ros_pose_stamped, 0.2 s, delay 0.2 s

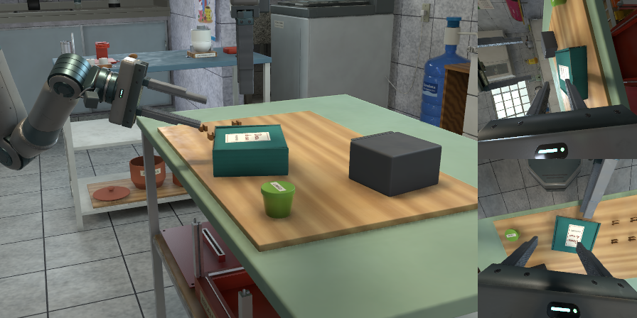R 609 17 194, 0 0 -100, 17 99 0, 100. L 530 105 122, 94 -18 -30, -29 5 -96, 40. Base. Camera 403 -947 377, 18 93 -32, 98 -20 -2
right_pose: {position: {x: 0.6091, y: 0.0172, z: 0.1939}, orientation: {x: 0.085, y: 0.996, z: -0.002, w: 0.001}}
right_gripper: {position: 0.1004}
left_pose: {position: {x: 0.5300, y: 0.1052, z: 0.1224}, orientation: {x: -0.514, y: 0.620, z: -0.459, w: 0.376}}
left_gripper: {position: 0.0402}
base: {forward: 0.0000, left: 0.0000, turn_left: 0.000}

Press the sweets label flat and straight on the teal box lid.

finished: true
